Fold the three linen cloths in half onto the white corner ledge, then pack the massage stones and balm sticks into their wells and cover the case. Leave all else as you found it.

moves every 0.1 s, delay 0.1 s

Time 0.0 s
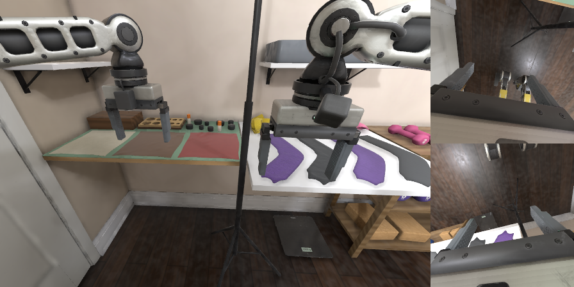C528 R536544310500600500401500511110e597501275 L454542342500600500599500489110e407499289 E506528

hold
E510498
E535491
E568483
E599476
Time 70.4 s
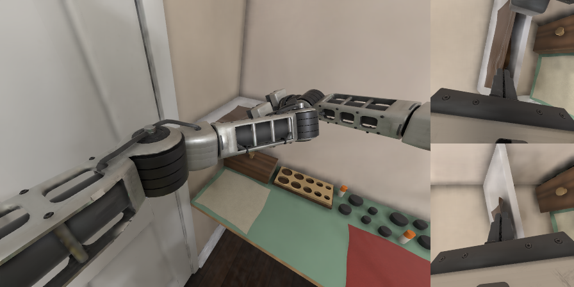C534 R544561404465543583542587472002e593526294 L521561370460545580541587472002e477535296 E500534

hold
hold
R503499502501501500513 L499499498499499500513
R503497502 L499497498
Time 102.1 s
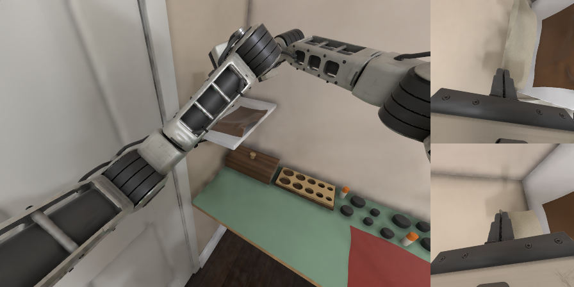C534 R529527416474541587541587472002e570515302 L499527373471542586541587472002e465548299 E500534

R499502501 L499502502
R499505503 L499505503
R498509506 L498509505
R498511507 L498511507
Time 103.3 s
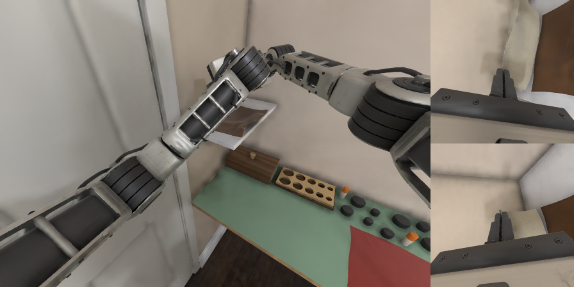C534 R527534421474541587541587472002e562520304 L498534378471542586541587472002e463552299 E500534

hold
L500500500
hold
hold
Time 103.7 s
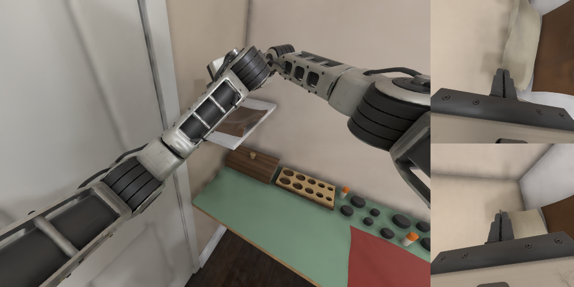C534 R527534421474541587541587472002e562520304 L498534378471542586541587472002e463552299 E500534

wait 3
R500503500 L500503500
R501506500500501500500 L500506500
R502510499 L501509500
R503511498 L503511498
R506510496 L506510496500501500500
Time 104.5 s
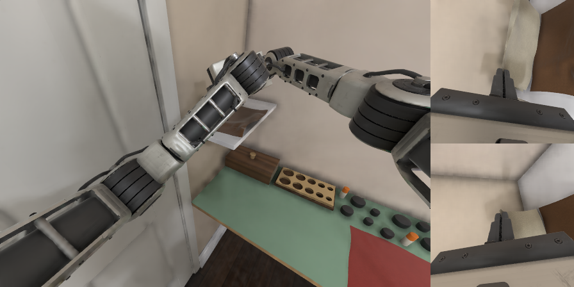C534 R528538420474541588541587471002e565522304 L498538377471542586541587472002e463555298 E500534

R509509494 L508508494
R510507493 L510507493
R509507493 L510507493
R509507494 L509507494
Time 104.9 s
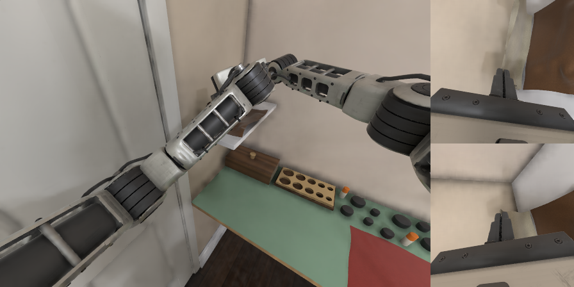C534 R531541418475541588541587471002e572522302 L502541375472542586541587471002e465557297 E500534

R509508494 L509508494
R509509494 L509509494
R509509494 L509509494
R508509494 L508508494
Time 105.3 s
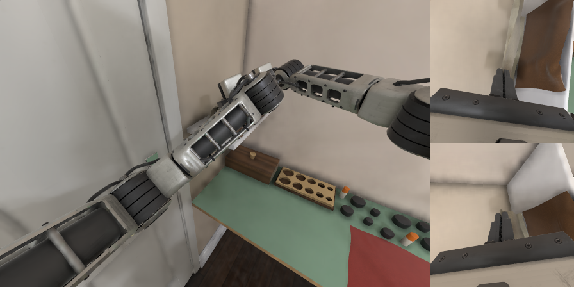C534 R535544415474541588541587471002e579523300 L506544372472542586541587471002e467559295 E500534

R508509494 L508508494
R508509494 L509509494
R509509494 L509509494
R508509494 L508509494
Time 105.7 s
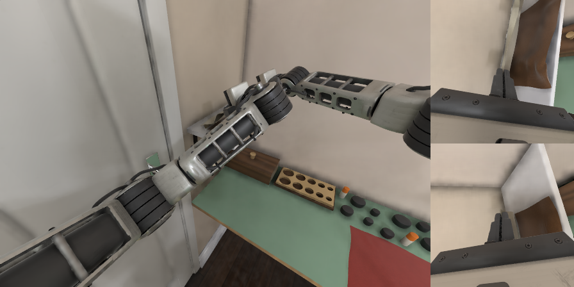C534 R539548412474541588541587471002e584524299 L509548369472542586541587471002e469561294 E500534

R508509494 L508509495
R508509495 L508510495
R508510495 L508510494
R508510495 L507510494
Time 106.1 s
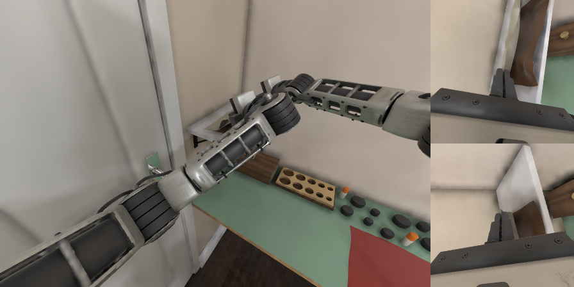C534 R542552410474541588541587471002e588526297 L513552367472542586541587471002e471563292 E500534

R507510495 L507510495
R507510495e508501495 L508510495
R507510495 L508509495
R506507496 L506508496
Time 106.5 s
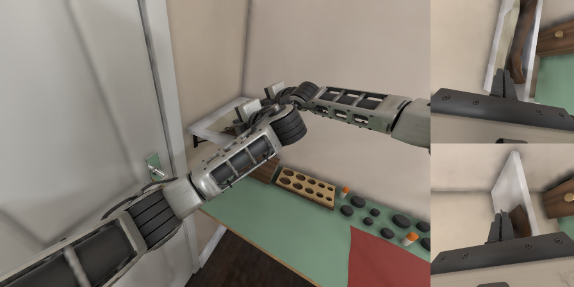C534 R546557408474541588541587471002e592527295 L516556365471542586541587471002e473564290 E500534

R504505497 L504506497
R501503498
hold
hold
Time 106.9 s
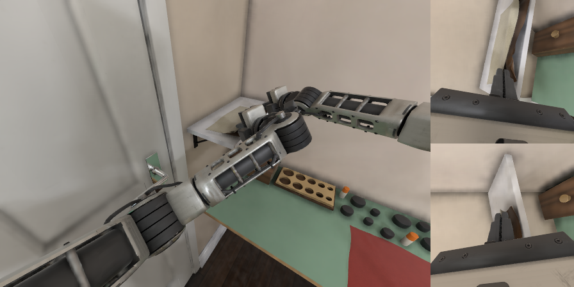C534 R547559407474541588541587471002e593528294 L518558364472542586541587471002e473565290 E500534

hold
R501498500500500500513 L500499500500500500513
R501497500 L500497500
hold
R500499500
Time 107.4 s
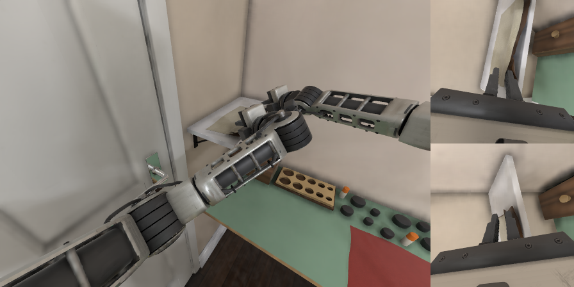C534 R547558407474541587541587471015e593527294 L518558364472542586541587471015e473564290 E500534

R501498498 L501498498
R502496494 L502496494
R502494490 L503494490
R502493488 L503493488
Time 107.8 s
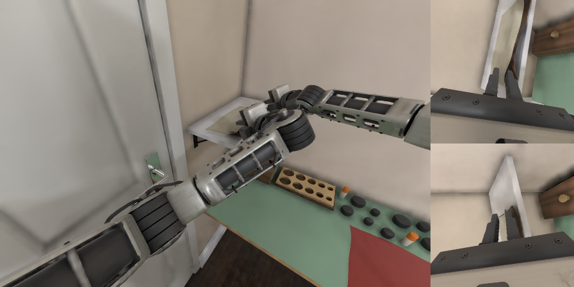C534 R548556404474541588541587471015e596527292 L518556361472542586541587471015e474564290 E500534

R502492487 L503493487
R501492487 L503493487
R501492487 L502492487e499495503
R501493487 L501492487e496492506
